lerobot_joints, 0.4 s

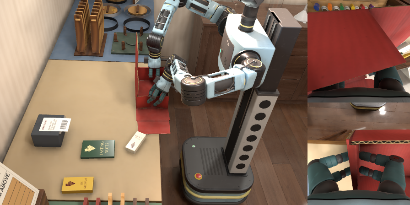R joints 112 25 -124 103 105 -63 -24, 445 -86 844, 0 0 -100, -5 100 0, 8, tips 19 -17 107, 19 7 106, -19 8 106, -19 -16 106. L joints 91 32 -106 121 54 -94 3, 455 122 853, 48 27 -83, -8 96 27, 0, tips 18 9 129, 19 -4 126, -19 -2 125, -19 12 130. Torso joints 628. Base. Camera 518 1216 1803, -5 -75 -66, -100 2 5
{"right_j1.pos": 111.6, "right_j2.pos": 24.9, "right_j3.pos": -123.8, "right_j4.pos": 102.8, "right_j5.pos": 105.3, "right_j6.pos": -62.9, "right_j7.pos": -24.4, "right_grip.pos": 7, "right_thumb_x.pos": 18.6, "right_thumb_y.pos": -16.9, "right_thumb_z.pos": 107.0, "right_index_x.pos": 18.6, "right_index_y.pos": 7.4, "right_index_z.pos": 105.6, "right_middle_x.pos": -18.6, "right_middle_y.pos": 7.7, "right_middle_z.pos": 105.6, "right_ring_x.pos": -18.6, "right_ring_y.pos": -16.4, "right_ring_z.pos": 106.1, "left_j1.pos": 91.2, "left_j2.pos": 31.7, "left_j3.pos": -106.2, "left_j4.pos": 120.6, "left_j5.pos": 53.8, "left_j6.pos": -93.6, "left_j7.pos": 3.1, "left_grip.pos": 0, "left_thumb_x.pos": 18.3, "left_thumb_y.pos": 9.3, "left_thumb_z.pos": 128.9, "left_index_x.pos": 18.6, "left_index_y.pos": -4.4, "left_index_z.pos": 126.1, "left_middle_x.pos": -18.6, "left_middle_y.pos": -1.7, "left_middle_z.pos": 124.9, "left_ring_x.pos": -18.6, "left_ring_y.pos": 12.2, "left_ring_z.pos": 129.9, "t1.pos": 627.5, "forward.pos": 0.0, "left.pos": 0.0, "turn_left.pos": 0.0}

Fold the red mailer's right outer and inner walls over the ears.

{"right_j1.pos": 111.3, "right_j2.pos": 24.5, "right_j3.pos": -123.9, "right_j4.pos": 102.5, "right_j5.pos": 105.4, "right_j6.pos": -62.9, "right_j7.pos": -24.6, "right_grip.pos": 14, "right_thumb_x.pos": 18.6, "right_thumb_y.pos": -20.5, "right_thumb_z.pos": 108.7, "right_index_x.pos": 18.6, "right_index_y.pos": 10.4, "right_index_z.pos": 107.0, "right_middle_x.pos": -18.6, "right_middle_y.pos": 10.6, "right_middle_z.pos": 107.0, "right_ring_x.pos": -18.6, "right_ring_y.pos": -19.3, "right_ring_z.pos": 107.6, "left_j1.pos": 90.8, "left_j2.pos": 31.5, "left_j3.pos": -106.5, "left_j4.pos": 120.2, "left_j5.pos": 53.5, "left_j6.pos": -93.2, "left_j7.pos": 3.2, "left_grip.pos": 0, "left_thumb_x.pos": 18.0, "left_thumb_y.pos": 0.8, "left_thumb_z.pos": 125.4, "left_index_x.pos": 18.6, "left_index_y.pos": 5.2, "left_index_z.pos": 121.5, "left_middle_x.pos": -18.6, "left_middle_y.pos": 5.3, "left_middle_z.pos": 121.3, "left_ring_x.pos": -18.6, "left_ring_y.pos": -6.1, "left_ring_z.pos": 121.1, "t1.pos": 627.1, "forward.pos": 0.1, "left.pos": 0.0, "turn_left.pos": 0.0}
